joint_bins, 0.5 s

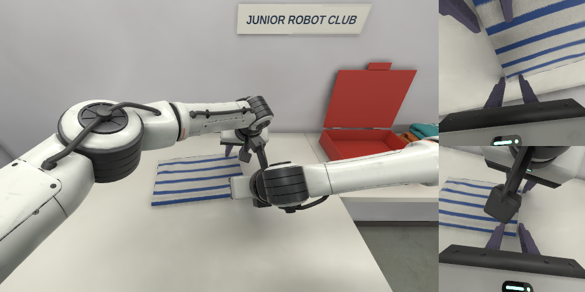R joints 91 33 -109 120 -139 69 -87, 504 -70 801, 60 13 -79, 16 -99 -4, 38. L joints 92 -15 -112 43 80 -68 -116, 647 -52 801, 46 12 -88, -4 99 11, 38. Torso joints 270. Base. Head 0 40. Camera 155 0 1248, 76 0 -64, 0 -100 0

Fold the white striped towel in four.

126 127 127 126 126 127 129 76 126 127 128 125 127 129 127 76 128 128 128 128 128 128
